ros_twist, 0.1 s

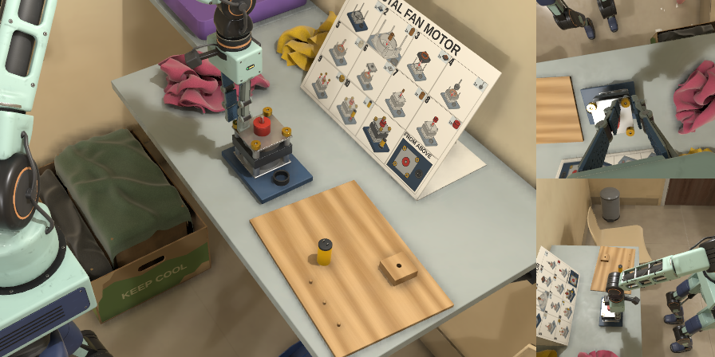R 535 147 124, 0 0 -100, -4 100 0, 27. Base. Camera -60 -761 1092, 41 55 -73, 80 -59 0

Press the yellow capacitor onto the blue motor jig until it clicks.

twist: {linear: {x: -0.010, y: -0.068, z: 0.092}, angular: {x: 0.00, y: 0.01, z: 0.44}}
gripper: {position: 0.027}
cmd_vel: {linear: {x: 0.000, y: 0.000}, angular: {z: 0.00}}
